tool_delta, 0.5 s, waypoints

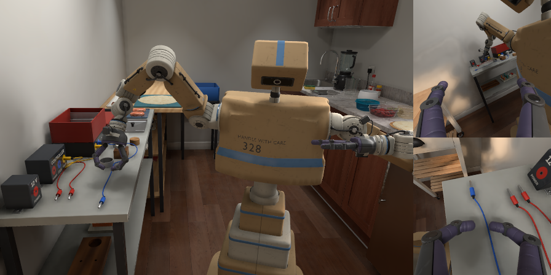R -332 461 917, -12 81 -57, -98 0 20, 22, tips 0 -20 130, 0 19 131. L 356 310 832, -98 7 17, 18 27 95, 126, tips 0 75 146, 0 -74 147. Base. Camera 525, 1 34 94, 100 -3 0

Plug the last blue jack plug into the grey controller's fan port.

R543474571516502478499i500499500 L500500500 B500500500
